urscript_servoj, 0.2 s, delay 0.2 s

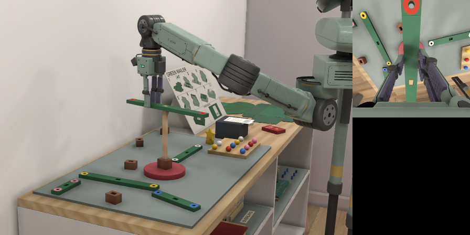R joints -45 112 75 81 69 107 -6, 756 4 244, -1 0 -100, -58 -81 0, 29. Torso joints 609. Base. Camera 542 1618 585, 8 -97 -24, -100 -9 2
servoj([-0.7826, 1.9612, 1.3130, 1.4120, 1.2052, 1.8742, -0.1117])
rq_move(193)
set_torso([0.609])
set_base([0.000, 0.000, 0.0000])

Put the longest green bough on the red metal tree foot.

servoj([-0.8168, 1.8867, 1.3628, 1.5203, 1.2549, 1.7897, -0.1464])
rq_move(211)
